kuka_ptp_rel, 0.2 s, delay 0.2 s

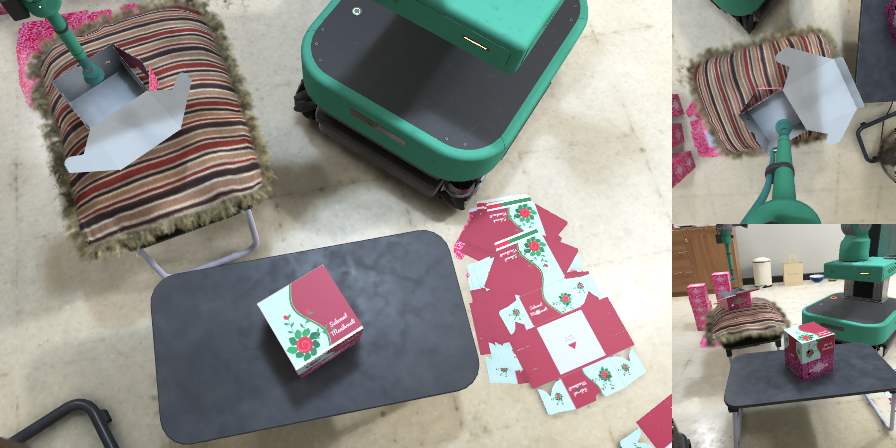R joints 34 32 22 65 -20 72 -16, 594 -355 495, 0 1 -100, 62 78 1, 40. Torso joints 153. Camera 822 261 1285, -28 -19 -94, -56 83 1

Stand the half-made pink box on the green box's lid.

PTP_REL {A1 0.19, A2 0.18, A3 0.03, A4 -0.11, A5 0.04, A6 -0.12, A7 -0.14}
